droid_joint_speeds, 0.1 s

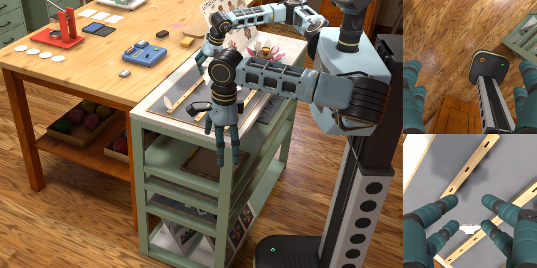R joints 53 85 -57 107 -103 76 8, 463 -436 975, 23 -6 -97, -94 -27 -21, 27, tips 19 -21 131, 19 22 131, -19 22 131, -19 -22 131. L joints -15 127 26 99 -53 90 -53, 431 348 1190, 0 0 -100, 24 -97 0, 112, tips 19 66 131, 19 -66 131, -19 -66 131, -19 66 131. Torso joints 738. Base. Camera 491 1308 1918, -1 -81 -59, -100 -1 3

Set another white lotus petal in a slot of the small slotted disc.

[-0.11, 0.48, -0.05, 0.04, 0.49, -0.10, 0.77, 0.76, 0.000, 0.000, 0.000, 0.000, 0.000, 0.000, 0.000, 0.000, 0.000, 0.000, 0.000, 0.000, 0.00, 0.00, 0.00, 0.00, 0.00, 0.00, 0.00, 0.00, 0.000, 0.000, 0.000, 0.000, 0.000, 0.000, 0.000, 0.000, 0.000, 0.000, 0.000, 0.000, 0.000, 0.000, 0.000, 0.00]
